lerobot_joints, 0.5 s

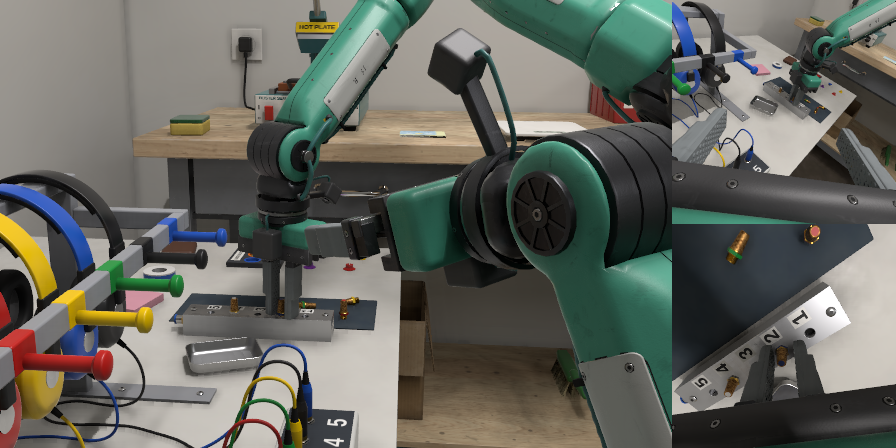R joints -51 134 19 109 -73 45 -17, 532 -383 43, 2 0 -100, -83 56 -2, 20. L joints 26 18 -21 140 -122 74 5, 446 8 260, 38 -89 -26, -90 -42 14, 110. Torso joints 484. Camera 521 532 391, -6 -97 -25, -100 6 1
{"right_j1.pos": -51.0, "right_j2.pos": 134.2, "right_j3.pos": 18.7, "right_j4.pos": 108.6, "right_j5.pos": -72.9, "right_j6.pos": 44.8, "right_j7.pos": -16.5, "right_grip.pos": 18, "left_j1.pos": 25.6, "left_j2.pos": 17.6, "left_j3.pos": -21.4, "left_j4.pos": 140.2, "left_j5.pos": -121.7, "left_j6.pos": 73.8, "left_j7.pos": 5.0, "left_grip.pos": 100, "t1.pos": 483.9}

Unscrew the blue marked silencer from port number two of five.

{"right_j1.pos": -50.2, "right_j2.pos": 135.8, "right_j3.pos": 16.7, "right_j4.pos": 108.5, "right_j5.pos": -70.9, "right_j6.pos": 43.0, "right_j7.pos": 45.9, "right_grip.pos": 18, "left_j1.pos": 25.4, "left_j2.pos": 17.6, "left_j3.pos": -21.4, "left_j4.pos": 140.2, "left_j5.pos": -121.7, "left_j6.pos": 73.8, "left_j7.pos": 4.9, "left_grip.pos": 100, "t1.pos": 484.6}
